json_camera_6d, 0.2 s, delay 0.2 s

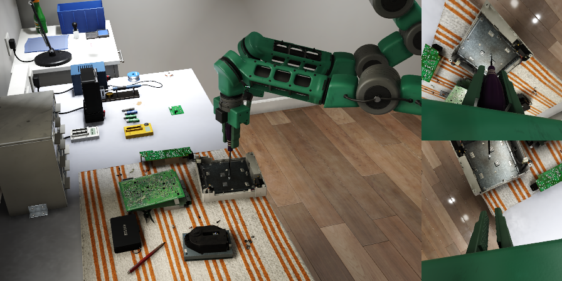R 102 -63 1586, -14 99 9, -99 -14 -3, 15. L 59 12 1426, 1 84 54, 58 43 -69, 29. Camera 893, -2 -85 -53
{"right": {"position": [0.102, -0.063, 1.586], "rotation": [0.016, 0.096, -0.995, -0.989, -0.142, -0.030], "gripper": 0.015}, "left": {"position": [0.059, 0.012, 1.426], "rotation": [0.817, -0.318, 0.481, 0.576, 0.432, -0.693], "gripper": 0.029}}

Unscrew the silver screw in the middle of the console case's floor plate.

{"right": {"position": [0.106, -0.062, 1.586], "rotation": [0.015, 0.095, -0.995, -0.990, -0.139, -0.028], "gripper": 0.015}, "left": {"position": [0.072, 0.039, 1.440], "rotation": [0.018, -0.515, 0.857, 0.998, -0.043, -0.046], "gripper": 0.000}}
